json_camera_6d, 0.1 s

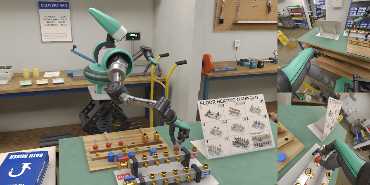R 175 223 1172, -1 95 31, 88 -14 46, 9, tips 15 33 125, 24 57 126, 7 58 125, -10 40 66, -22 39 59. L 93 -138 1898, -26 95 -19, -86 -14 50, 96, tips 15 12 123, 21 -106 124, 4 -106 125, -13 -107 122, -28 -104 102. Base. Camera 724, 1 -95 -31
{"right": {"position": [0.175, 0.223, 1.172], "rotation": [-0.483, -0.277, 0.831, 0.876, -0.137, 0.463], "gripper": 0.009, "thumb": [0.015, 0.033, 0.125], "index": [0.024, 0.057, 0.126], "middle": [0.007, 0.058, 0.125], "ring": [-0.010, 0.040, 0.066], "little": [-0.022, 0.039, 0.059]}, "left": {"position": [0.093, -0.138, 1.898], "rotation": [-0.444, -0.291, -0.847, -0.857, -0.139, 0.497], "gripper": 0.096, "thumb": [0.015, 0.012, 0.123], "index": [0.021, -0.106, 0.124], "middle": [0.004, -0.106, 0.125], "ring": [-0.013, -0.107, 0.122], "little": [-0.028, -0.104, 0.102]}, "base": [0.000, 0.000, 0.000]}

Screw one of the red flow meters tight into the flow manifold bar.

{"right": {"position": [0.175, 0.223, 1.173], "rotation": [-0.283, -0.301, 0.911, 0.959, -0.074, 0.274], "gripper": 0.000, "thumb": [0.015, 0.036, 0.124], "index": [0.024, 0.055, 0.125], "middle": [0.006, 0.056, 0.125], "ring": [-0.010, 0.040, 0.066], "little": [-0.021, 0.039, 0.060]}, "left": {"position": [0.093, -0.138, 1.898], "rotation": [-0.444, -0.291, -0.847, -0.857, -0.139, 0.497], "gripper": 0.096, "thumb": [0.015, 0.012, 0.123], "index": [0.021, -0.106, 0.124], "middle": [0.004, -0.106, 0.125], "ring": [-0.013, -0.107, 0.122], "little": [-0.028, -0.104, 0.102]}, "base": [0.000, 0.000, 0.000]}
